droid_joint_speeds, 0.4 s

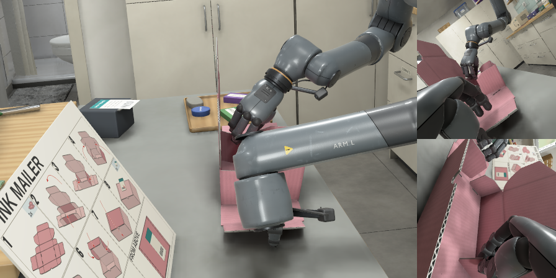R joints -3 30 -45 115 -9 -51 -6, 475 -92 841, 43 -29 -86, 58 81 2, 0, tips 17 41 123, 24 54 125, 6 54 123, -12 40 116. L joints 17 47 -24 75 115 -80 -97, 464 241 810, -5 -43 -90, 7 90 -43, 45, tips 17 -16 124, 26 -77 124, 6 -78 125, -15 -78 121. Torso joints 726. Base. Camera 586 1177 1321, -2 -94 -35, -100 5 -7

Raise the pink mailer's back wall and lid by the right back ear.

[0.00, 0.00, 0.00, 0.00, 0.00, 0.00, 0.00, 1.00, 0.000, 0.000, 0.000, 0.000, 0.000, 0.000, 0.000, 0.000, 0.000, 0.000, 0.000, 0.000, -0.04, -0.01, -0.02, 0.19, -0.04, 0.11, 0.13, 0.52, 0.000, 0.000, 0.000, 0.000, 0.000, 0.000, 0.000, 0.000, 0.000, 0.000, 0.000, 0.000, 0.000, 0.000, 0.000, 0.000]
